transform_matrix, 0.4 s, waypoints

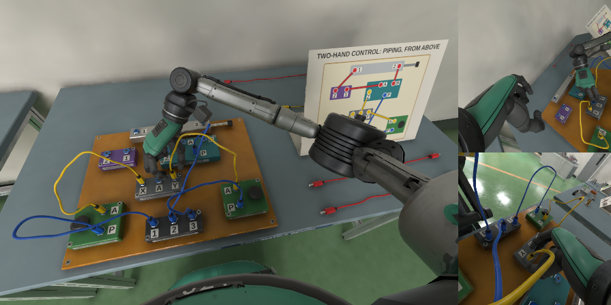R 395 70 879, -23 -9 -97, -36 93 0, 30, tips 15 24 124, 23 69 125, 6 69 125, -10 40 64, -21 39 59. L 428 317 1134, 12 -28 -95, -82 51 -26, 25, tips 17 -19 107, 16 -74 107, 6 -44 74, -10 -40 66, -21 -39 60. Base. Head -11 49. Camera 117 -15 1315, 57 -13 -81, -20 -98 2
right matrix: -0.906 -0.357 -0.227 0.395 -0.346 0.934 -0.087 0.070 0.243 -0.001 -0.970 0.879; gripper: 0.030; thumb: 0.015 0.024 0.124; index: 0.023 0.069 0.125; middle: 0.006 0.069 0.125; ring: -0.010 0.040 0.064; little: -0.021 0.039 0.059
left matrix: -0.556 -0.822 0.123 0.428 -0.813 0.508 -0.284 0.317 0.171 -0.258 -0.951 1.134; gripper: 0.025; thumb: 0.017 -0.019 0.107; index: 0.016 -0.074 0.107; middle: 0.006 -0.044 0.074; ring: -0.010 -0.040 0.066; little: -0.021 -0.039 0.060
base: 0.000 0.000 0.000
head: -0.199 0.852

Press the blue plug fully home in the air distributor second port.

right matrix: -0.907 -0.353 -0.232 0.405 -0.341 0.936 -0.089 0.074 0.249 -0.002 -0.969 0.890; index: 0.024 0.070 0.126; middle: 0.006 0.070 0.125; ring: -0.010 0.040 0.066; little: -0.021 0.039 0.060
left matrix: -0.554 -0.823 0.122 0.428 -0.814 0.506 -0.285 0.317 0.173 -0.257 -0.951 1.134; thumb: 0.016 -0.020 0.107; index: 0.016 -0.074 0.108; little: -0.021 -0.039 0.059
